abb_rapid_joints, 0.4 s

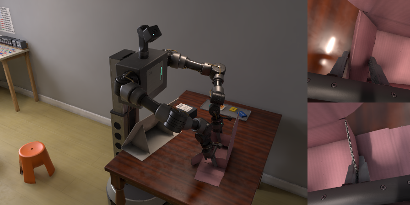R joints 80 14 -115 83 -48 -31 -30, 620 -115 18, 47 4 -88, 8 -100 0, 3. L joints 83 15 -109 90 -60 -25 -14, 577 99 55, 33 -7 -94, 6 -99 9, 46. Torso joints 743. Base. Camera 920 -1432 1184, -42 76 -50, 87 49 1
T_ROB_R: MoveAbsJ [79.8,14.2,-115.0,82.5,-48.0,-31.0,-30.3], vmax, fine, tool0;
T_ROB_R: g_MoveTo 2.6;
T_ROB_L: MoveAbsJ [82.7,15.3,-108.9,90.0,-59.5,-24.5,-13.8], vmax, fine, tool0;
T_ROB_L: g_MoveTo 45.7;
Set_torso [743.2];
Set_base [0.0,0.0,0.0];

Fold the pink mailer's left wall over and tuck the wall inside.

T_ROB_R: MoveAbsJ [78.9,13.7,-115.5,80.7,-46.9,-30.0,-31.6], vmax, fine, tool0;
T_ROB_R: g_MoveTo 3.8;
T_ROB_L: MoveAbsJ [82.7,12.6,-110.0,85.4,-61.0,-24.4,-14.7], vmax, fine, tool0;
T_ROB_L: g_MoveTo 45.5;
